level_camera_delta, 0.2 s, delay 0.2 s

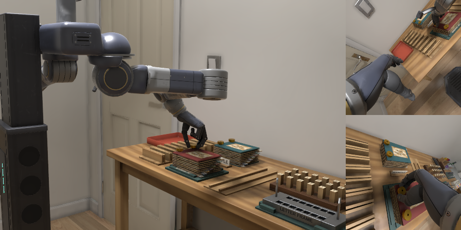R 86 367 1411, 0 100 0, 100 0 -1, 19, tips 15 29 124, 23 63 125, 6 64 125, -10 43 56, -22 42 51. L -266 184 1586, -10 99 -7, -92 -12 -37, 96, tips 15 12 123, 21 -106 124, 4 -106 125, -13 -107 122, -28 -104 102. Base. Camera 443, 0 18 98, 100 -2 0

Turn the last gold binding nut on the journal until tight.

R500499500500493500504t500498500i500502500m500502500r500500500l500500500 L500500500 B500500500
